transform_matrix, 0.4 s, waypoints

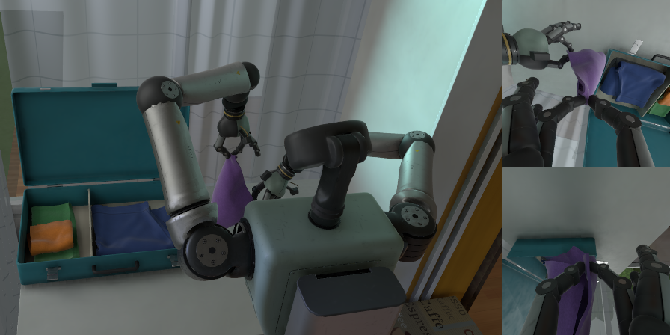R 544 -34 212, -1 56 -83, -100 -6 -2, 0, tips 0 -9 146, 23 81 144, 0 7 147, -23 77 145. L 568 54 408, 10 -8 -99, -17 98 -9, 0, tips 0 11 143, 23 -77 145, 0 -7 144, -23 -78 145. Base. Camera -670 447 1320, 76 -28 -59, -26 -96 13
right matrix: 0.062 -0.998 -0.014 0.544 -0.827 -0.059 0.559 -0.034 -0.559 -0.023 -0.829 0.212; gripper: 0.000; thumb: 0.000 -0.009 0.146; index: 0.023 0.081 0.144; middle: 0.000 0.007 0.147; ring: -0.023 0.077 0.145
left matrix: -0.980 -0.173 0.098 0.568 -0.181 0.980 -0.078 0.054 -0.083 -0.094 -0.992 0.408; gripper: 0.000; thumb: 0.000 0.011 0.143; index: 0.023 -0.077 0.145; middle: 0.000 -0.007 0.144; ring: -0.023 -0.078 0.145
base: 0.000 0.000 0.000

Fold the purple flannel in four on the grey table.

right matrix: 0.065 -0.998 0.005 0.549 -0.856 -0.053 0.514 -0.051 -0.513 -0.038 -0.858 0.217; thumb: 0.000 0.020 0.127; middle: 0.000 -0.034 0.117; ring: -0.023 0.078 0.145
left matrix: -0.930 -0.355 0.090 0.573 -0.364 0.925 -0.113 0.057 -0.044 -0.138 -0.990 0.402; thumb: 0.000 -0.012 0.130; index: 0.023 -0.077 0.146; middle: 0.000 0.025 0.122
